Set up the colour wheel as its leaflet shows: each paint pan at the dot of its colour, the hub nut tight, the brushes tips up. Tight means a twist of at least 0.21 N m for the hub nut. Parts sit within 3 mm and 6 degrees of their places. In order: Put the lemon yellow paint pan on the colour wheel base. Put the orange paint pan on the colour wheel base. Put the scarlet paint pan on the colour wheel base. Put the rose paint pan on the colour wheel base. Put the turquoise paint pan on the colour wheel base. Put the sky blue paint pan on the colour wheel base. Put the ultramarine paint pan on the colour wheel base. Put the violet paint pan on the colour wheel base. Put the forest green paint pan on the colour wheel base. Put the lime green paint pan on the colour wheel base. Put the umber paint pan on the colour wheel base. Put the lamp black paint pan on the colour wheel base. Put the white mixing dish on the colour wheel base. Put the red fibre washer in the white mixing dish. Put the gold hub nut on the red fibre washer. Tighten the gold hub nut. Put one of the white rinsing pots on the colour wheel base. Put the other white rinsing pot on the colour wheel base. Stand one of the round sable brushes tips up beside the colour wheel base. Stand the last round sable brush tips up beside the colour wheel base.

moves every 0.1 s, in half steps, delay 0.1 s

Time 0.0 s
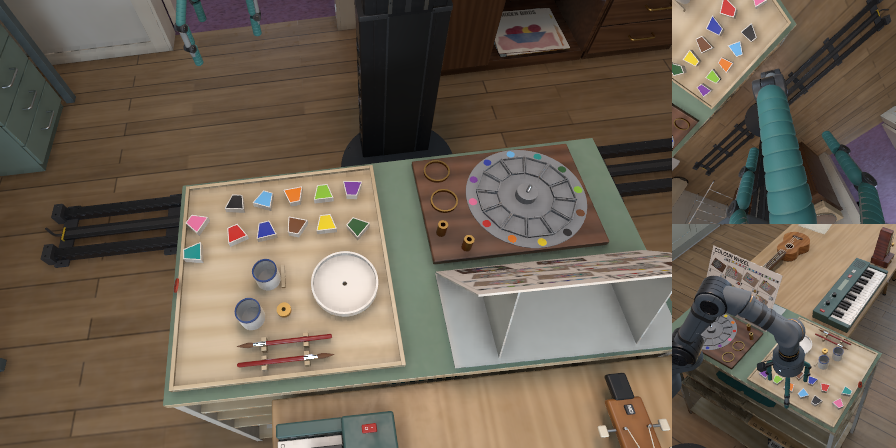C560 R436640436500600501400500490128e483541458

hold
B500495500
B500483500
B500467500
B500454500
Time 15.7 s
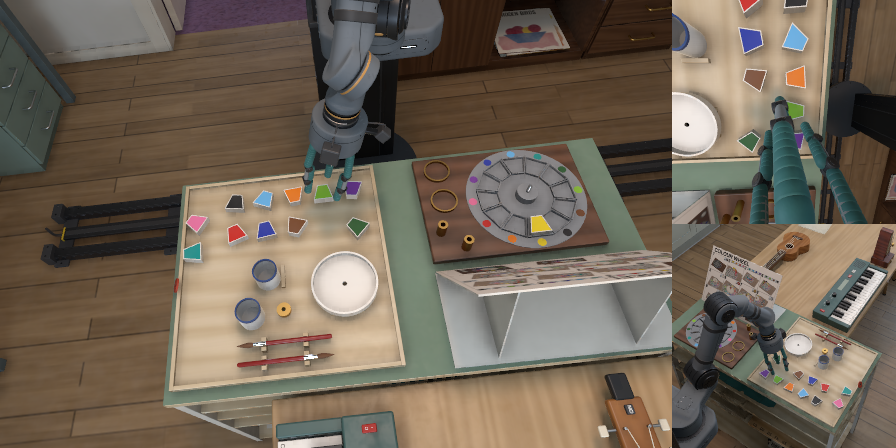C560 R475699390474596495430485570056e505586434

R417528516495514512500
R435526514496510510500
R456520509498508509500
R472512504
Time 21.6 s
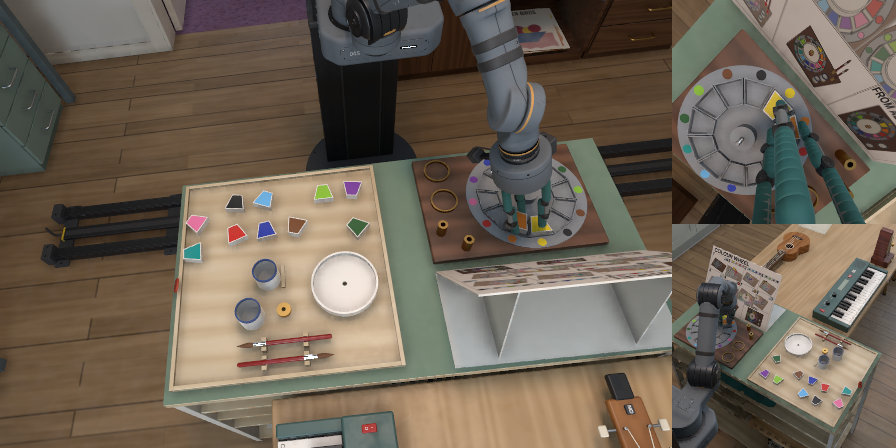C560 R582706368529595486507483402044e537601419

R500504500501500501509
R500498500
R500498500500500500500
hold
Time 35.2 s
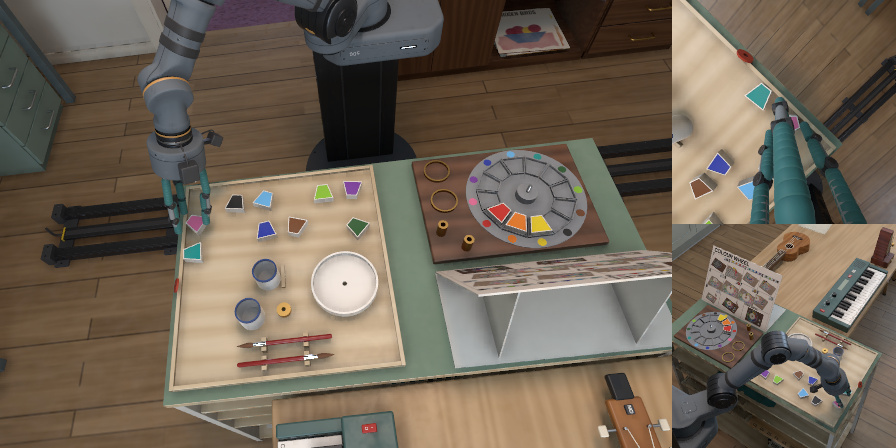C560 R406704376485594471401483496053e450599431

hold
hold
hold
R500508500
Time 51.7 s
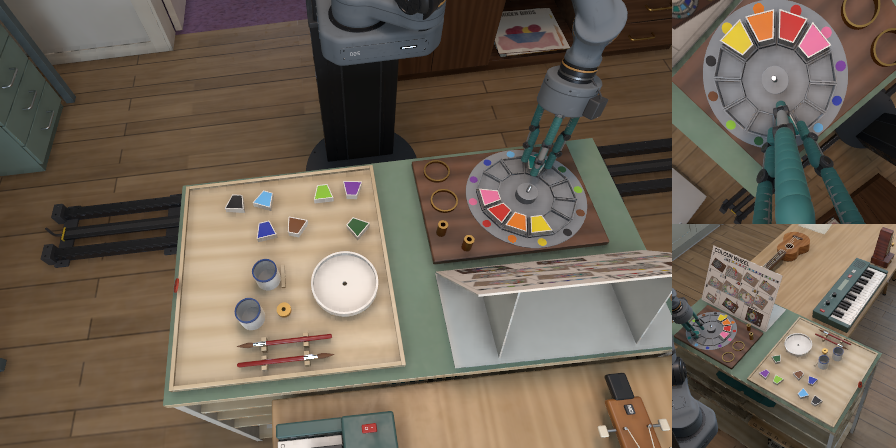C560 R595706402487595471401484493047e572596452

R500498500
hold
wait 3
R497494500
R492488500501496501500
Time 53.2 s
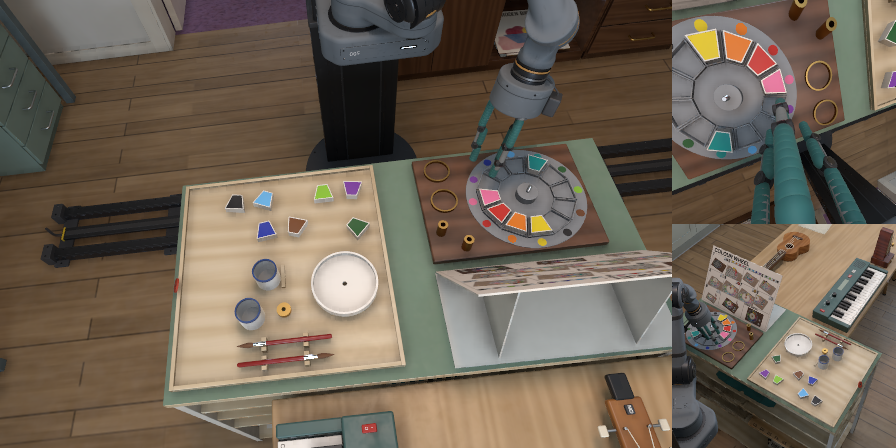C560 R557699400481596482431473432053e547586447

R367502491528438520500
R369502491528438520500
R369502491528438517500
R368502492529436516500
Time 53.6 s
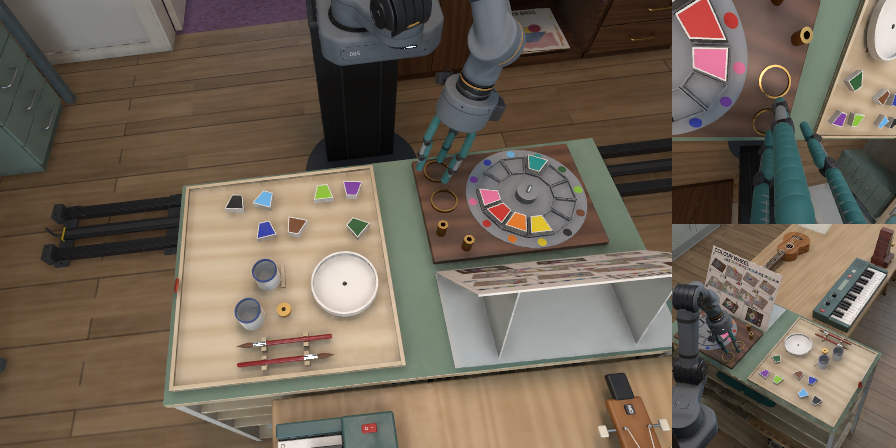C560 R533699398475596489467481407053e532585441

R368502492530436514500
R369502491532436513500
R369502491533434511500
R369502491534434510500
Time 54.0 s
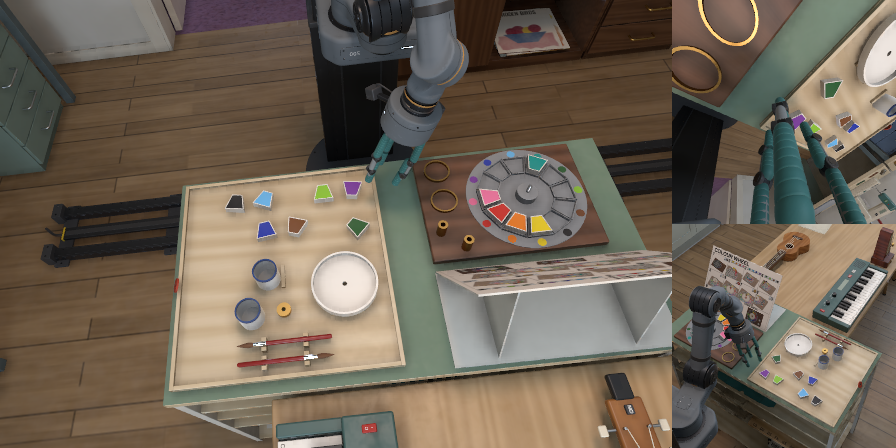C560 R504700396469595498515503401053e517586435

R368504492536436509500
R369504491536436506500
R374504492534440504500
R379504492531442504500
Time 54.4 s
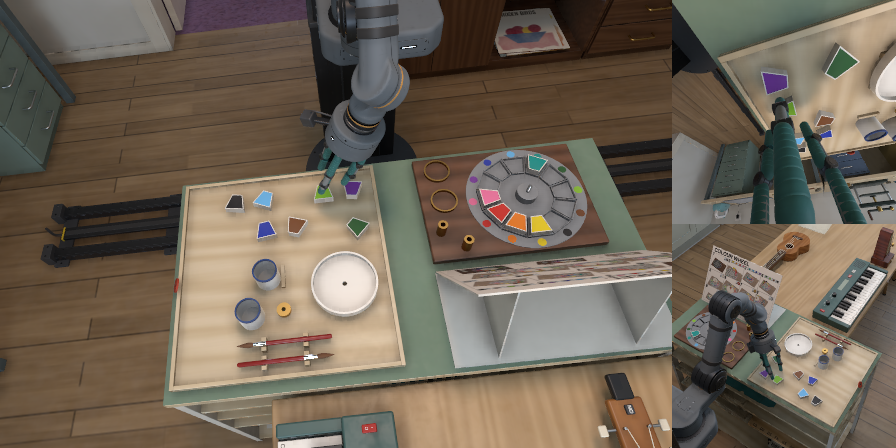C560 R476701395464593508558529424053e501589427

R388508492530448503500
R399510491526456502500
R415512495521464501500
R432510494517472502500
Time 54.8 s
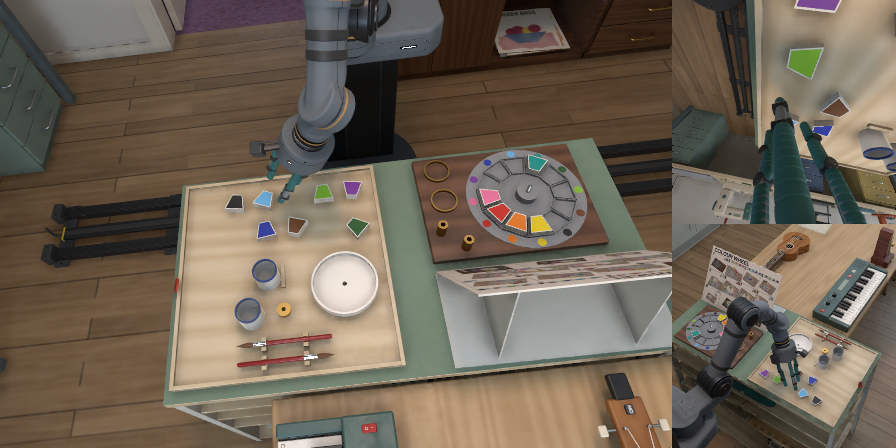C560 R453703393460590514579542456053e488593422

R453506495511482502500
R473504497506488503500
R487502499501494501500
hold
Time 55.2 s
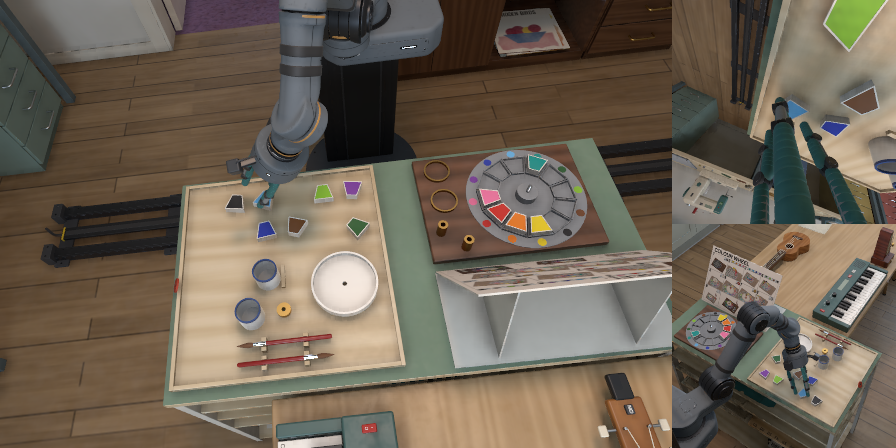C560 R443704393457589516584546470053e484595420

hold
hold
hold
hold
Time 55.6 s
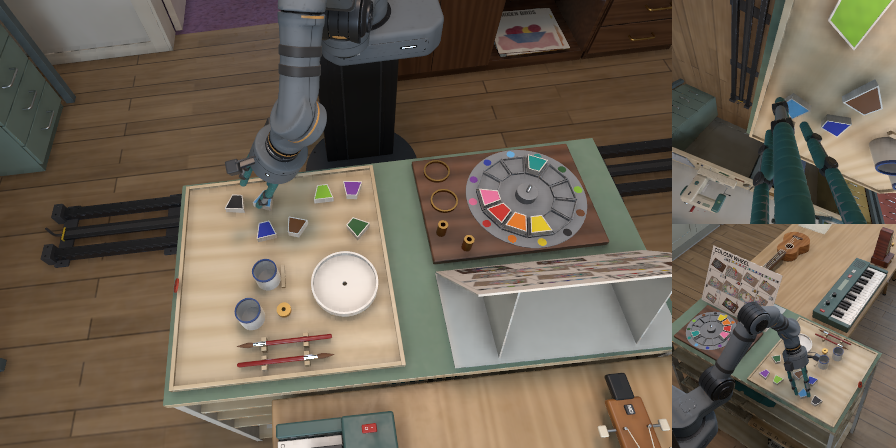C560 R444704392457589515584546470053e484595420

R501500499
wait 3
R499506501
R497514500
R497520500
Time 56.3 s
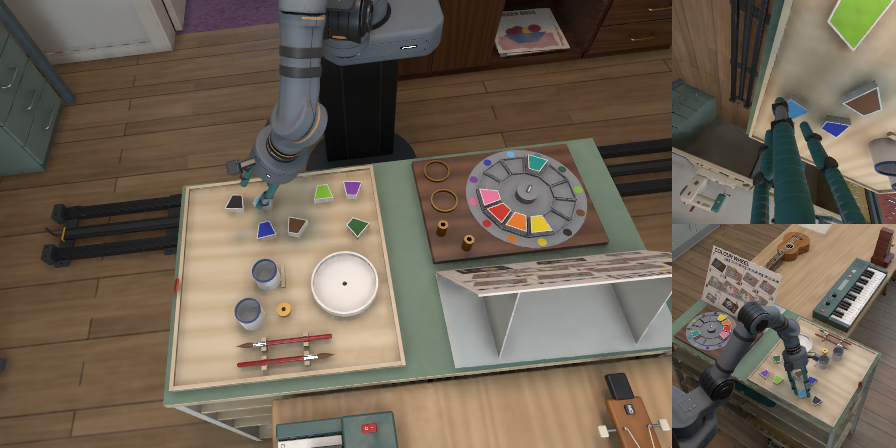C560 R443705392457589516584546471053e484596419

R497524500
R499520501
R499510501500500500460
R500502500500500500460
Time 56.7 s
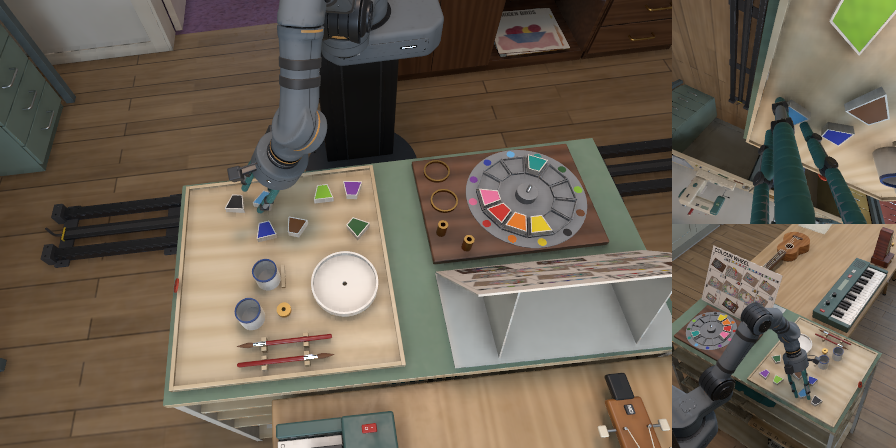C560 R443709392457589516584546470052e483598417

R500500500500500500460
R500498500500500500460
R500498500500500500460
R500500500500500500460
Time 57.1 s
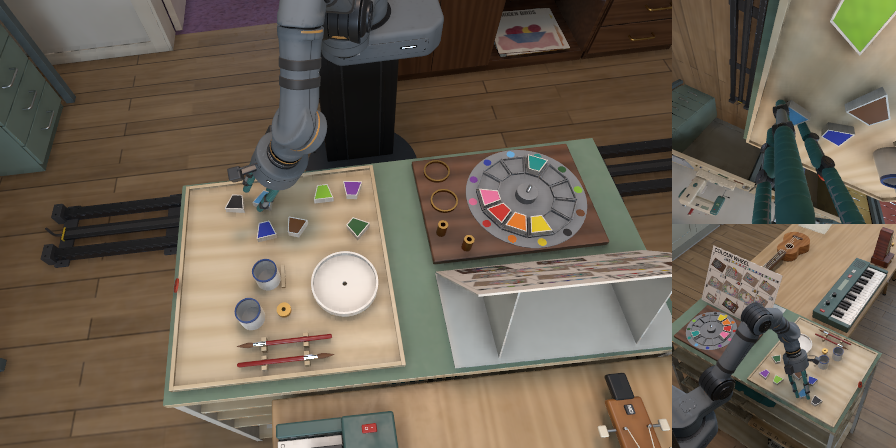C560 R443709393457589516584546470044e483598417

R500500500500500500460
hold
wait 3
R503494500
R507486501497504500500
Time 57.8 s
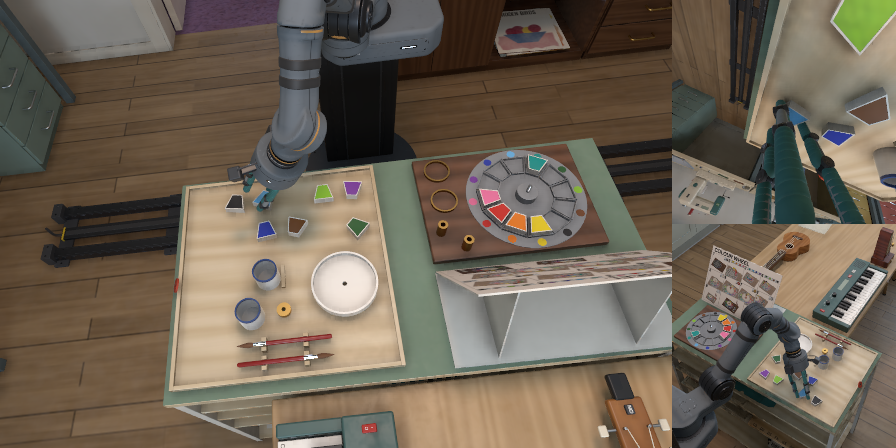C560 R443709392457589516584546470044e483598417

R524478500494512497500
R545474504490522496500
R574474506484536494500
R598476509480548489500
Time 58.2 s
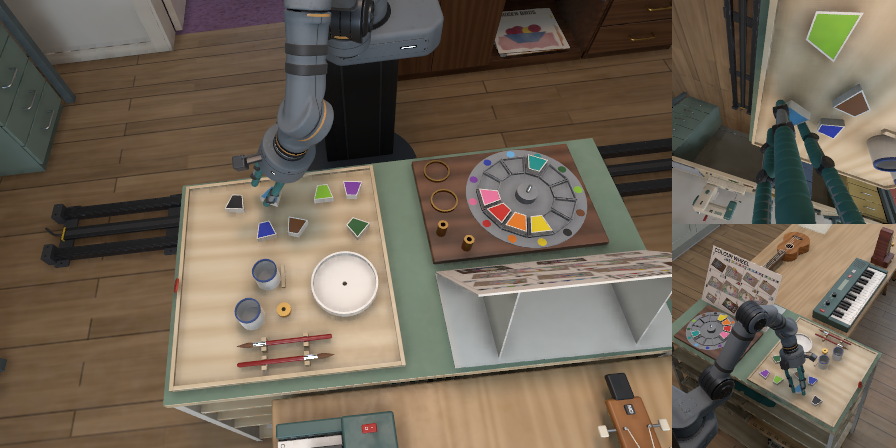C560 R455703393463592515577539449044e488593421

R615484511477558487500
R624490511478564485500e552480526
R629494511482566484500
R629496511485566484500
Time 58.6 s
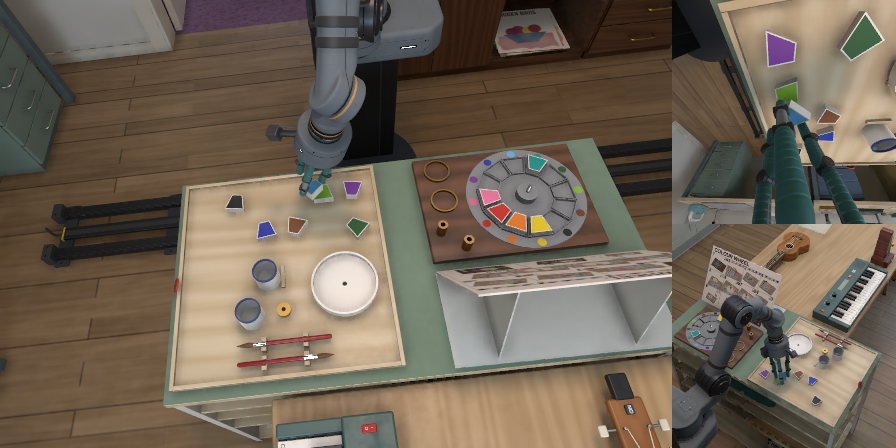C560 R478701396477596513552524418044e499589428

R628498512485568484500
R628498512488570483500
R629496511491570483500
R629496511495570482500
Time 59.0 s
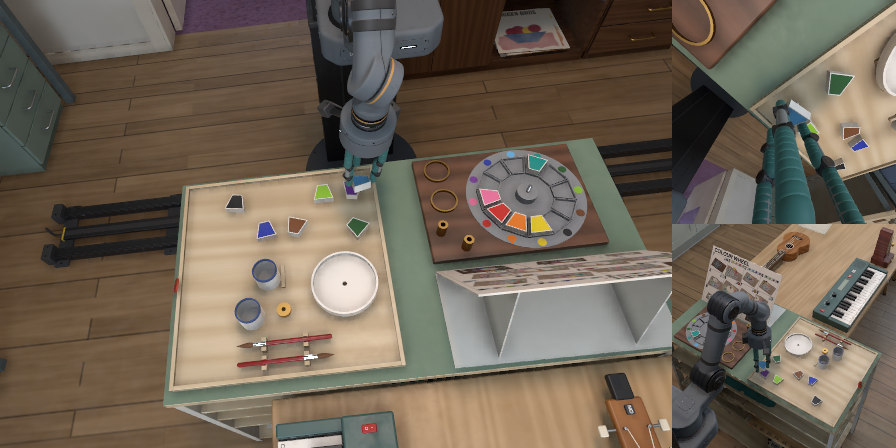C560 R506700398493599511506511401044e509586432

R628496512496570480500
R628498512499570480500
R626498511502572480500
R626498511506572479500
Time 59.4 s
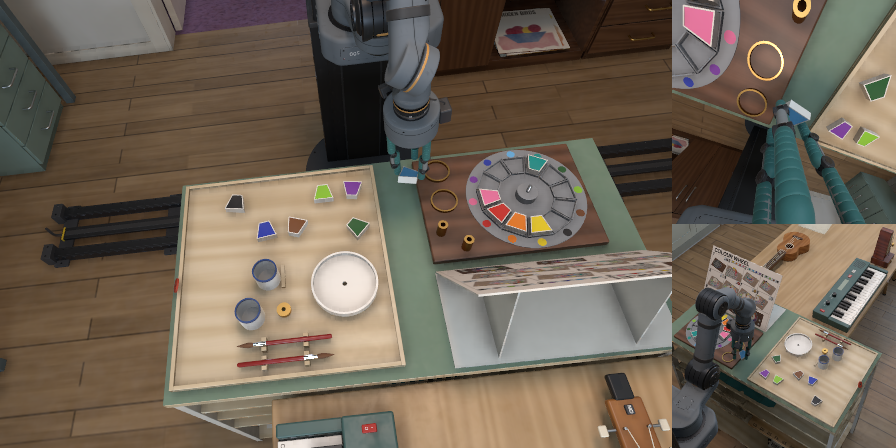C560 R533700401511599508456513411044e518585436

R626496511509572478500
R625496509513570480500
R622498509515566481500
R621500508515562481500
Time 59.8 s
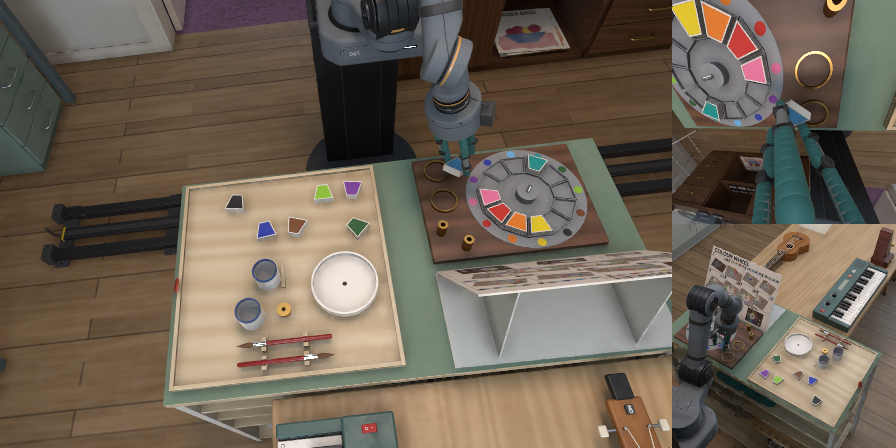C560 R560699403529596507421527445044e528586437

R611502510515556481500
R599504507513548482500
R582506505514538485500
R565508503511530488500
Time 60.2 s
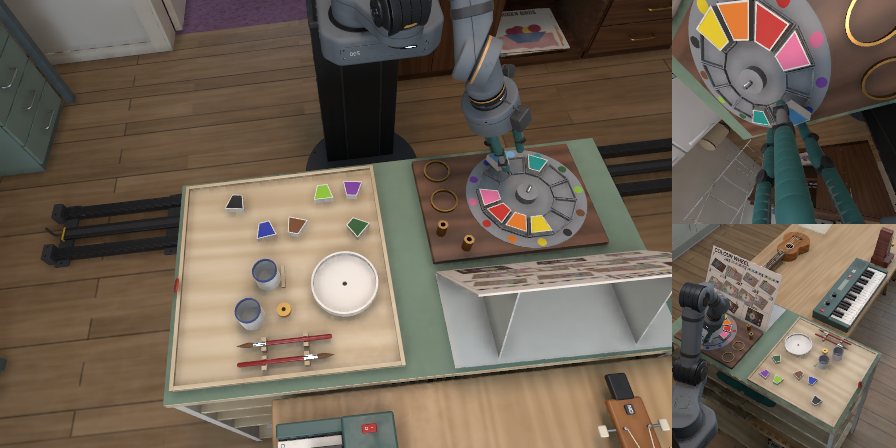C560 R581700406541591504411541480044e537588437

R547506502508520491500
R528504502504512496500
R514502499501506499500
hold
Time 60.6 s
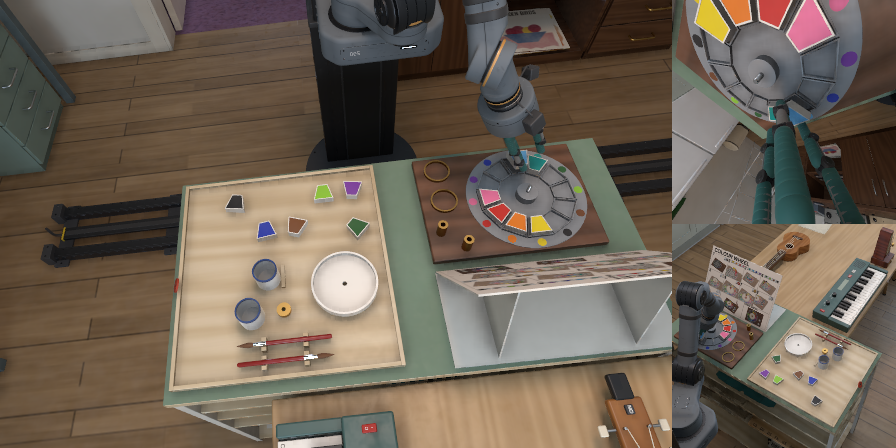C560 R589701406545589504411545491044e541589437

hold
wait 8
R499502501
R499506501501500499500
R497512503
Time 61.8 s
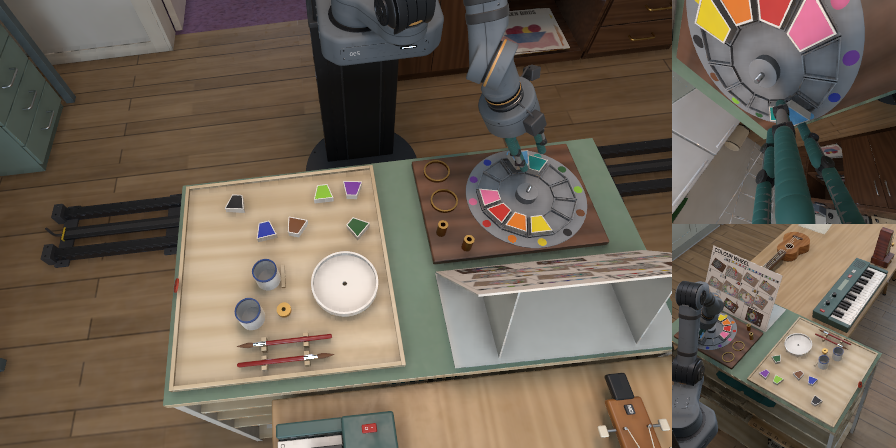C560 R588702406545589504411545491044e541590436

R497514503
R497516503
R497518503
R499514501500502500500
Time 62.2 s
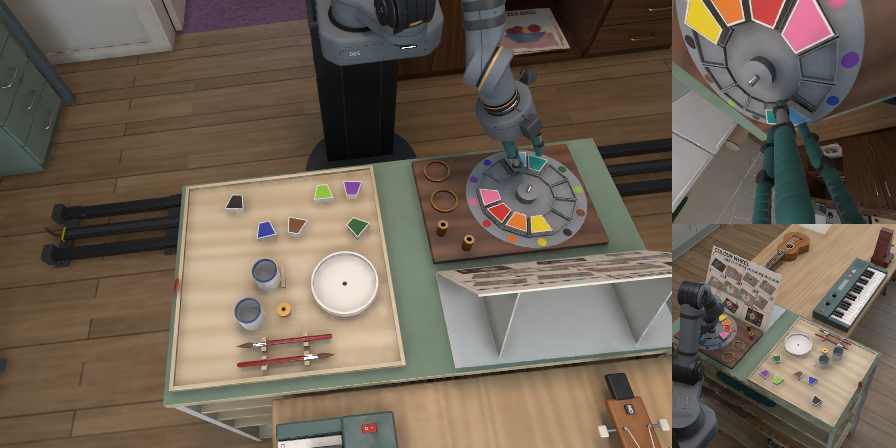C560 R588705407545589504411545491044e542591434

R500508500500502500510
R500502500500500500509
hold
hold
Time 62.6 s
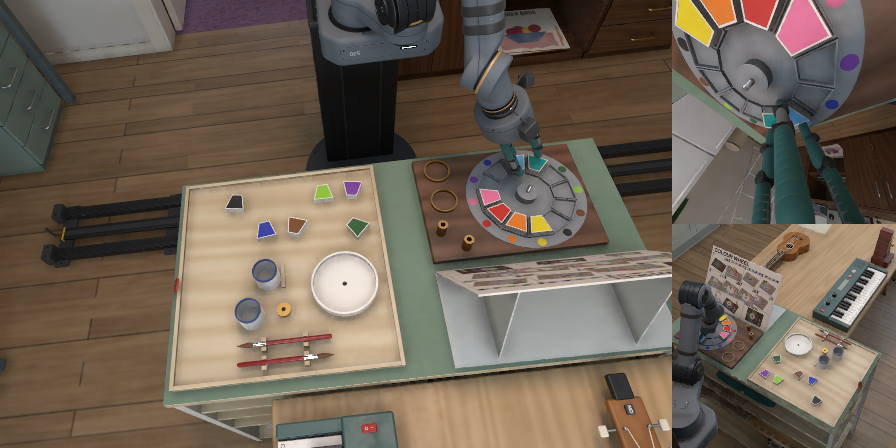C560 R588706407545589504411546492053e542591434

hold
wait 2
R499492499
R493486499500502503500
R477480495502504504500
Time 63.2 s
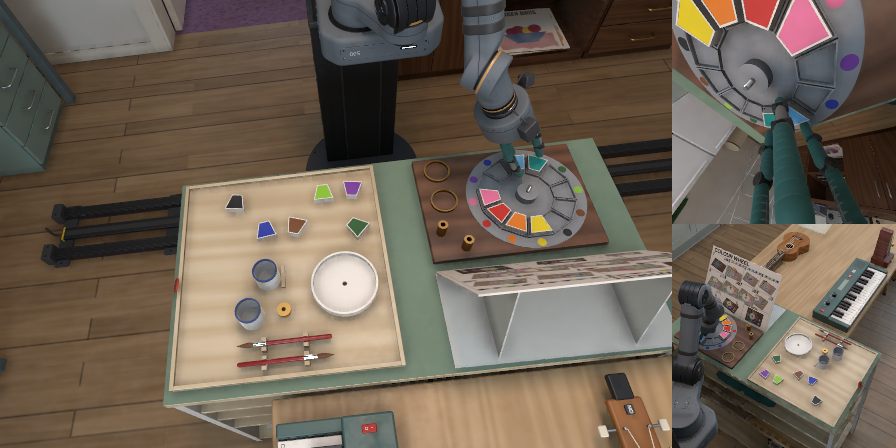C560 R588705407545589504411545492053e541590435

R457476490502506507500
R427476482505512513500
R404480477506516517500
R387490472506520520500
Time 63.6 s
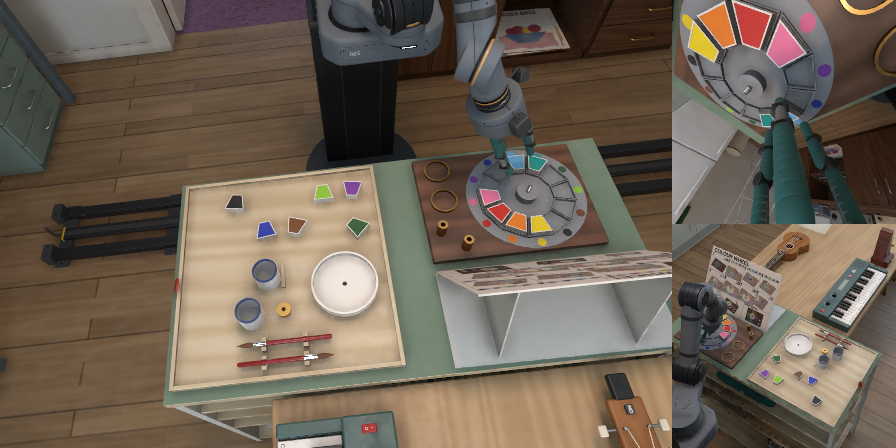C560 R576700404539592502408539499053e533587438

R376498469506522520500
R373502470505522521500
R373502470505522521500e466500493
R373504470504522523500
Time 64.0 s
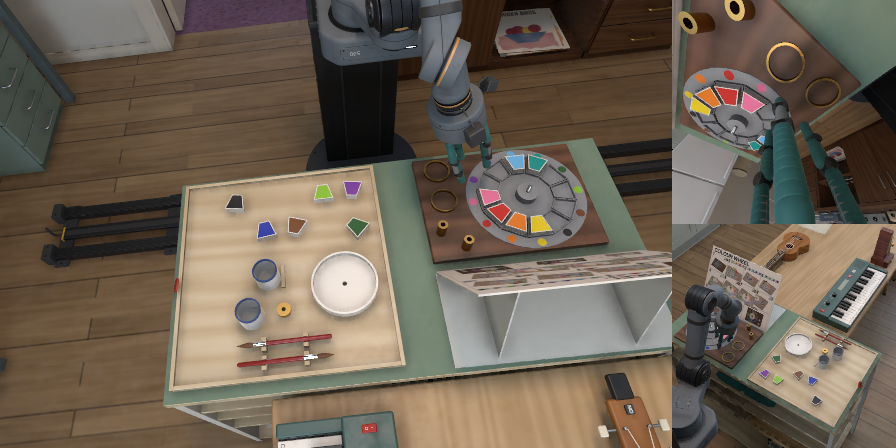C560 R550699397526596500405526515053e524586437

R373504470504522523500
R371504468501522523500
R371504468501524523500
R373504470500524524500
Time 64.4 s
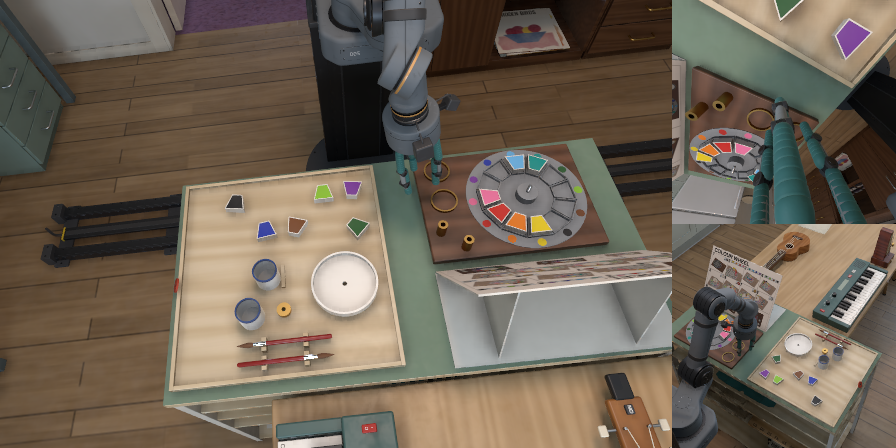C560 R523700391512599499406512531053e515587434

R373504470498524523500
R373504467497524521500
R371504468495524523500
R373504470495524523500
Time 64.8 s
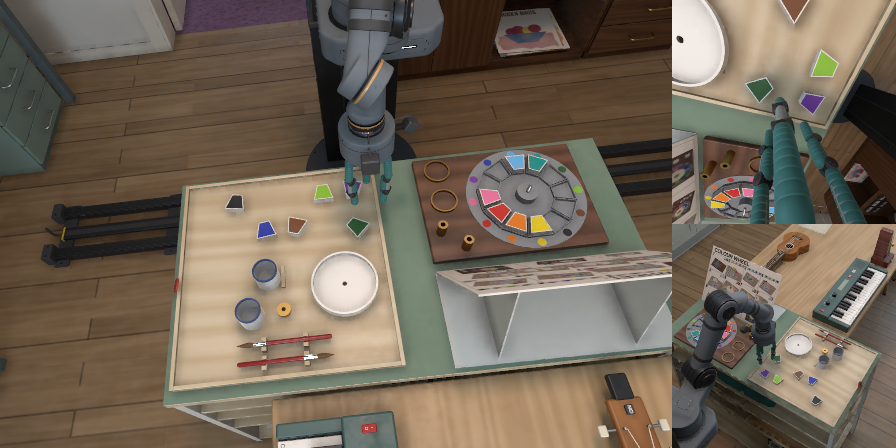C560 R496700384496600497412498548053e507589429

R373504470495524523500
R376506469494524521500
R381506469492522520500
R391508473492518520500
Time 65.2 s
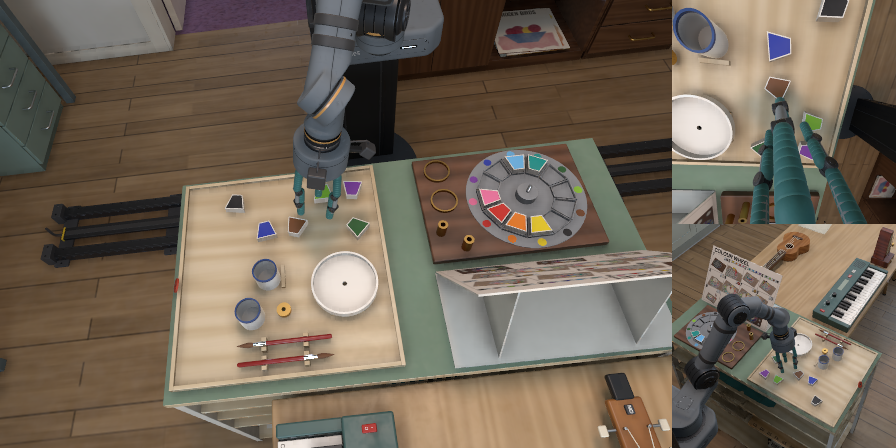C560 R470701377481598495423488563053e498593424

R401512477492516517500
R417512481493514513500
R433512484496510510500
R454508488496506507500
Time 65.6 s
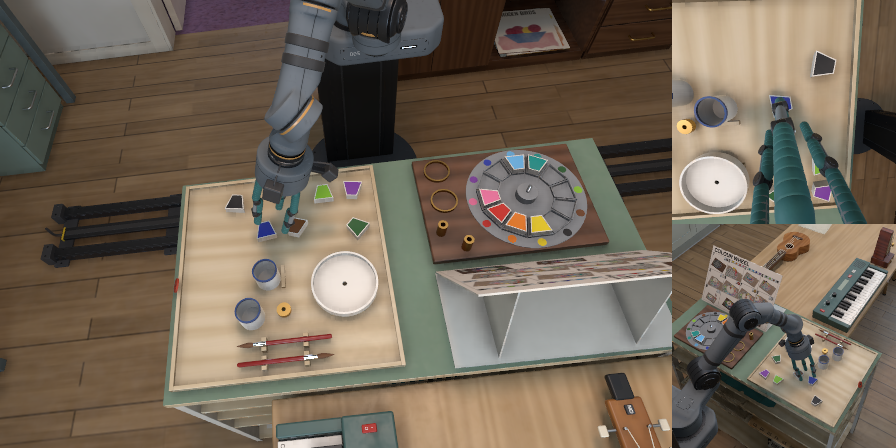C560 R450703373470595494432484571053e490598419

R471506493497504506500
R486502495
hold
hold
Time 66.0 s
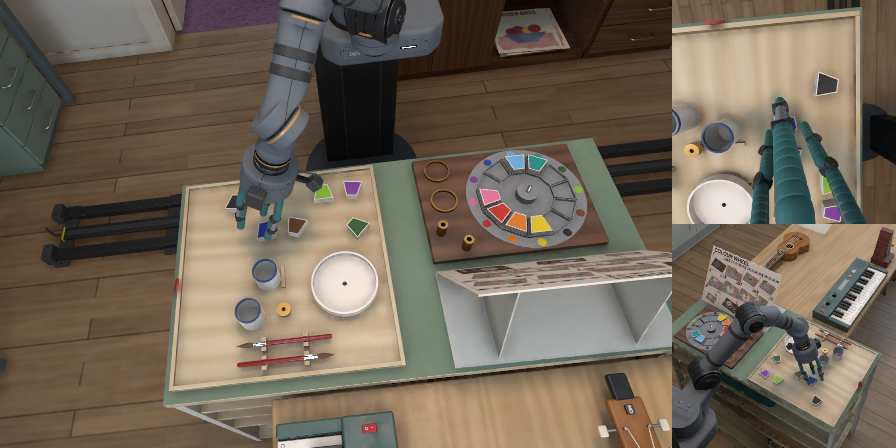C560 R444704371467594493434482573053e489599418

hold
R500506500
R499514501499500499500
R499522501
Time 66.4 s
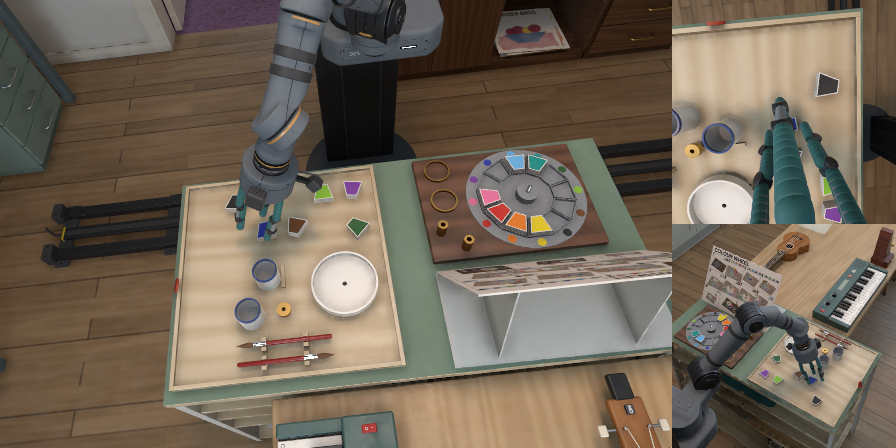C560 R445705371467594493434483573053e489600418

R499524501
R500518500
R500512500500500500460
R500504500500500500460
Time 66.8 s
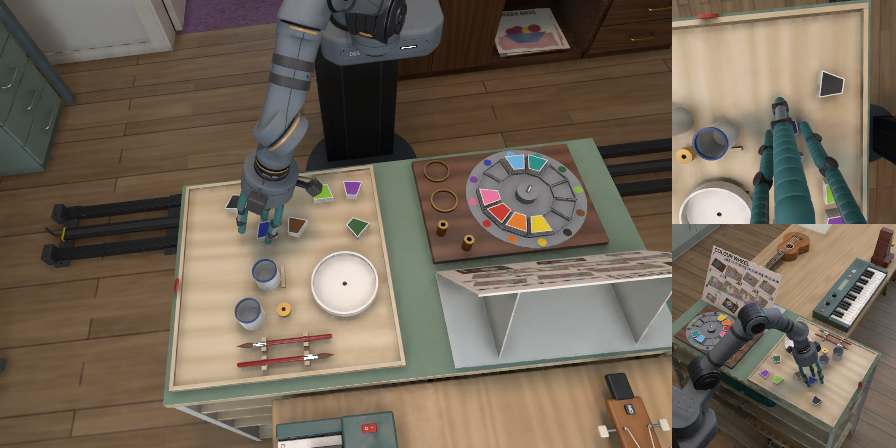C560 R444710371468594493434483573053e488602416

R500498500500500500460
R500496500500500500460
R500498500500500500490
R500500500500500500490
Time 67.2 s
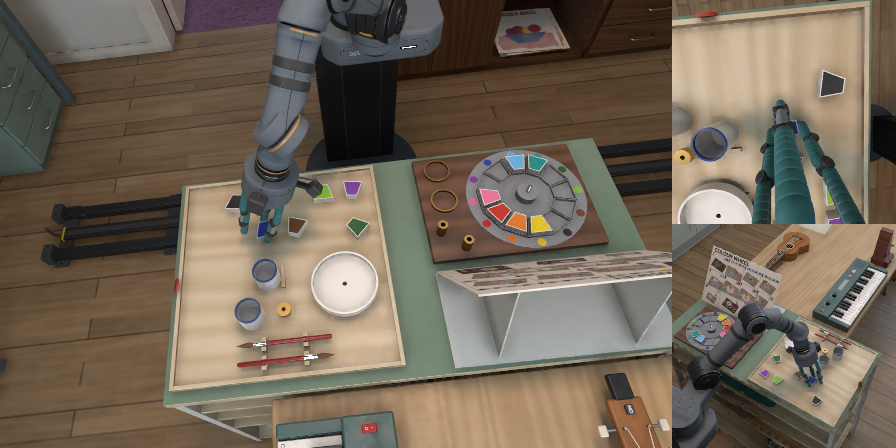C560 R444710371468594493434483573045e488602416

R500500500500500500490
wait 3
R503494500500498500500
R506486500500496500500
R519472504504488498500
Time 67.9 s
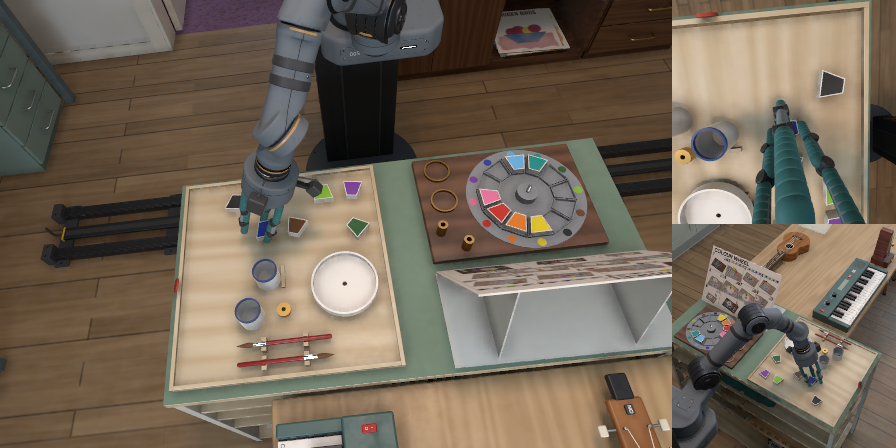C560 R445709371468594492433483573044e488601417

R536462509511476497500
R559458513517458494500
R577460520521446492500
R591468522524436492500
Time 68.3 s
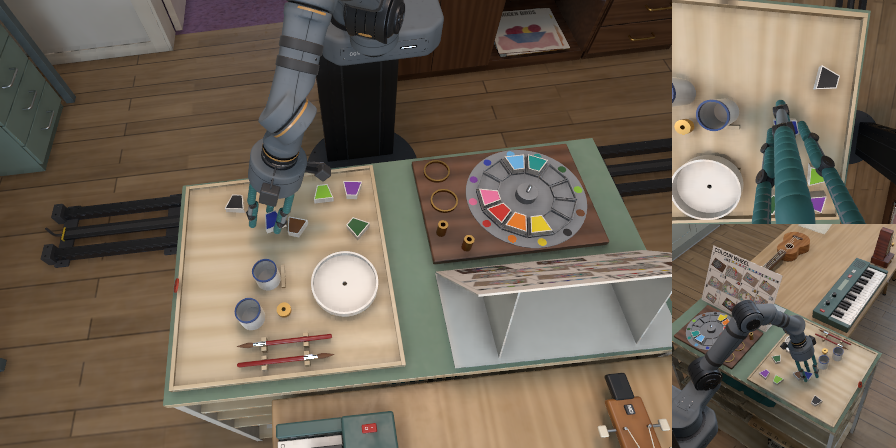C560 R456700374473596494415479549044e494594422

R599480523525430491500
R600490524522428488500
R600494524521428486500
R600496524521426486500
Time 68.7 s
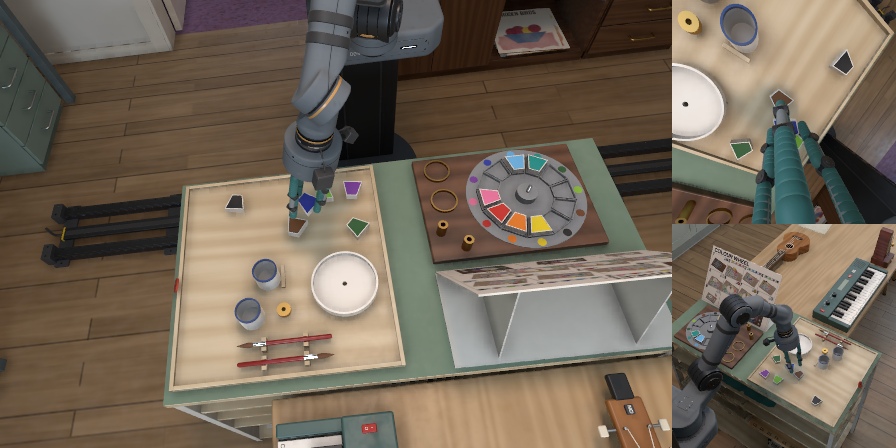C560 R475697379480598497402480503044e501589427

R601498526519426485500
R600498524516426485500
R600496524515426484500
R600496524513426482500
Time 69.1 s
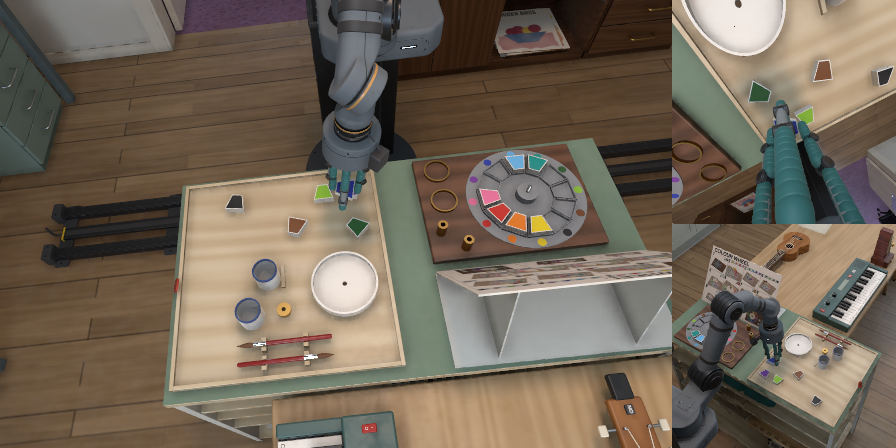C560 R496696384490599502415492449044e508588430

R600498524511426483500
R600498524509426481500
R599498523508426480500
R596500523505426480500
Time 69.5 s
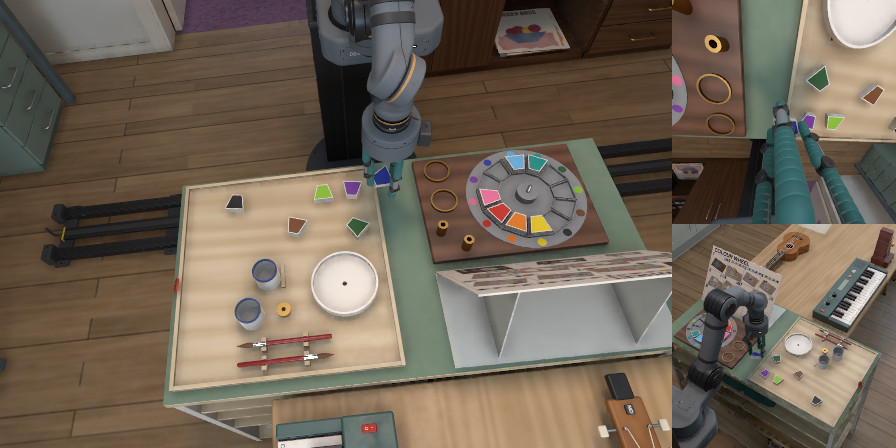C560 R517695389499600507454506411044e513587431

R596500523503428479500
R596500523502428477500
R596500523499426477500
R594500522496426477500
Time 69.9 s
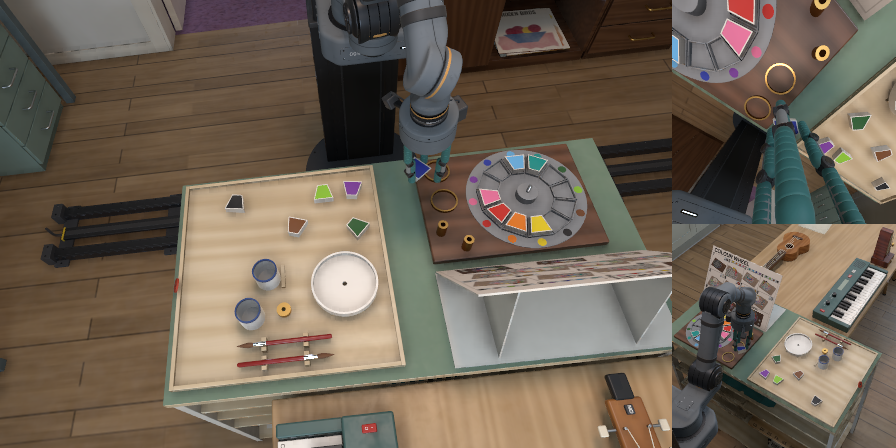C560 R537695394509599512509511401044e519588431

R594500522495428476500
R594502522495430476500
R591506522495434476500
R589514522493440478500
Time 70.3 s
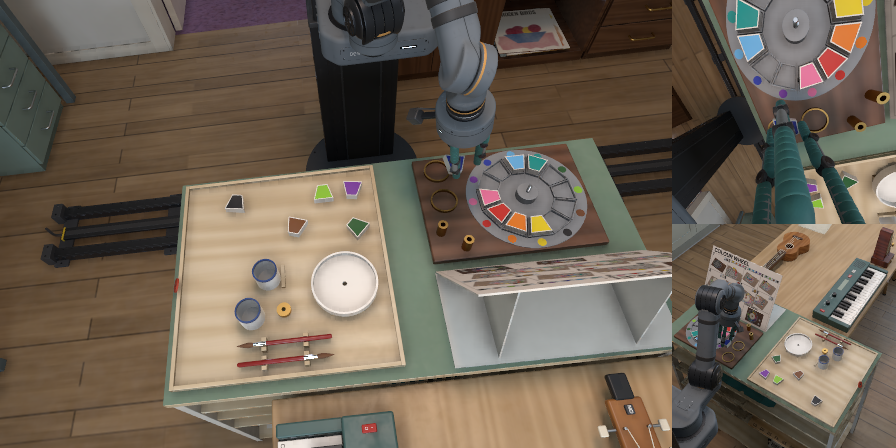C560 R557695399517597516559503420044e526589430

R583520519491446478500
R574524517492454482500
R560524515492464485500
R543518510494476489500
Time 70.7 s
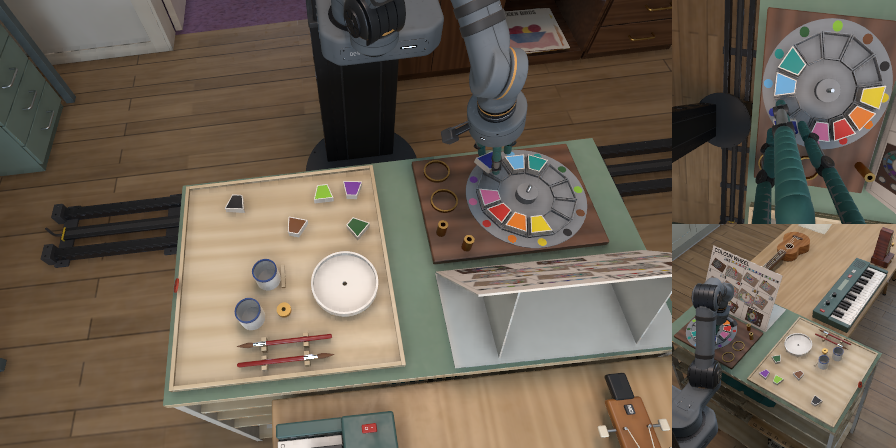C560 R574700404524595519585490448044e533593428

R526512505495486493500
R513506501498494496500
hold
hold
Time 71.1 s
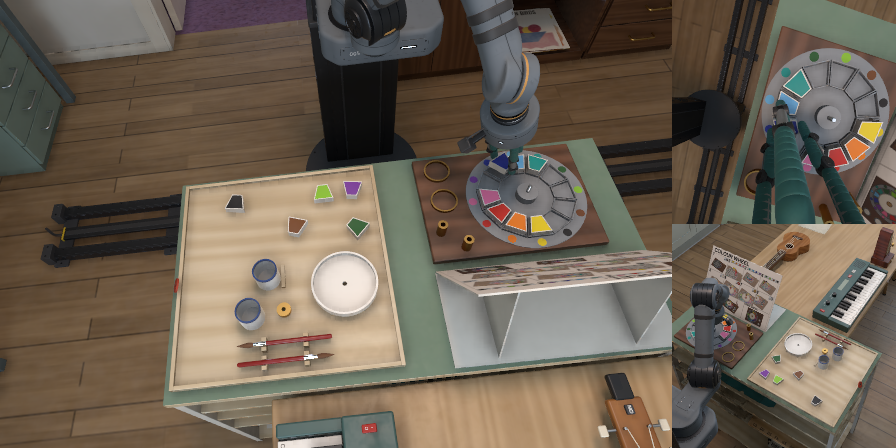C560 R579702405526595520589484457044e535594427

hold
R497504500
R497508500
R497516500499498501500
